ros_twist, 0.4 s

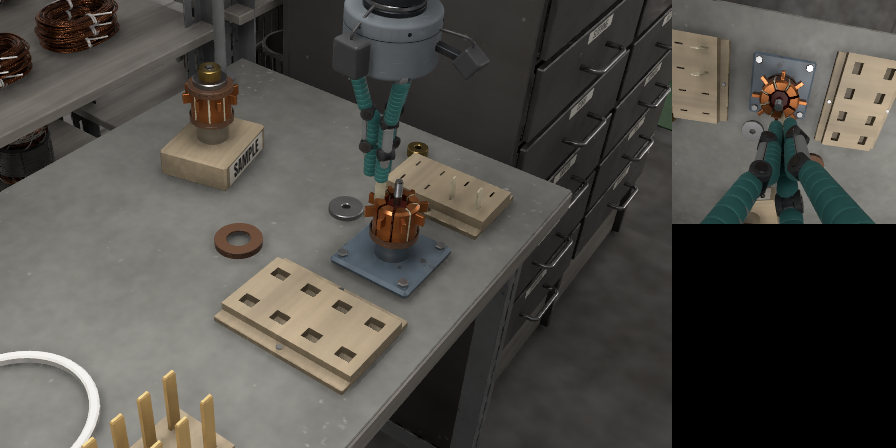R 587 117 132, 1 -1 -100, -72 69 -1, 3. Camera 247 849 689, 37 -69 -62, -86 -50 4

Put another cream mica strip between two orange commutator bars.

twist: {linear: {x: 0.001, y: -0.001, z: -0.023}, angular: {x: 0.00, y: 0.00, z: 0.00}}
gripper: {position: 0.000}
